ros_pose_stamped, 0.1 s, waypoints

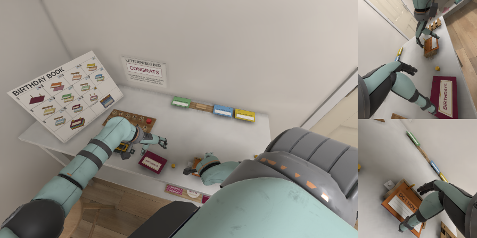R 198 -332 844, -6 0 -100, 55 -84 -3, 81, tips 13 -9 104, 18 87 105, 4 87 106. L 380 -193 904, 0 0 -100, 34 94 0, 81, tips 13 10 103, 18 -89 104, 3 -90 105. Base. Head -40 49. Camera 63 -53 1499, 49 -42 -76, -64 -77 1
right_pose: {position: {x: 0.1980, y: -0.3323, z: 0.8435}, orientation: {x: -0.958, y: -0.287, z: 0.029, w: 0.009}}
right_gripper: {position: 0.0806}
right_thumb: {thumb_x: 0.0128, thumb_y: -0.0090, thumb_z: 0.1036}
right_index: {index_x: 0.0179, index_y: 0.0868, index_z: 0.1048}
right_middle: {middle_x: 0.0037, middle_y: 0.0865, middle_z: 0.1056}
left_pose: {position: {x: 0.3796, y: -0.1931, z: 0.9037}, orientation: {x: 0.172, y: 0.985, z: 0.000, w: 0.000}}
left_gripper: {position: 0.0806}
left_thumb: {thumb_x: 0.0127, thumb_y: 0.0103, thumb_z: 0.1033}
left_index: {index_x: 0.0178, index_y: -0.0890, index_z: 0.1043}
left_middle: {middle_x: 0.0034, middle_y: -0.0895, middle_z: 0.1053}
base: {forward: 0.0000, left: 0.0000, turn_left: 0.000}
head: {pan: -0.698, tilt: 0.850}

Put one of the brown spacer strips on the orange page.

right_pose: {position: {x: 0.1981, y: -0.3333, z: 0.8437}, orientation: {x: -0.958, y: -0.287, z: 0.022, w: 0.007}}
right_thumb: {thumb_x: 0.0128, thumb_y: -0.0098, thumb_z: 0.1033}
right_index: {index_x: 0.0178, index_y: 0.0892, index_z: 0.1041}
right_middle: {middle_x: 0.0038, middle_y: 0.0898, middle_z: 0.1054}
left_pose: {position: {x: 0.3796, y: -0.1931, z: 0.9035}, orientation: {x: 0.172, y: 0.985, z: 0.000, w: 0.000}}
base: {forward: 0.0002, left: 0.0001, turn_left: 0.000}
head: {pan: -0.685, tilt: 0.852}
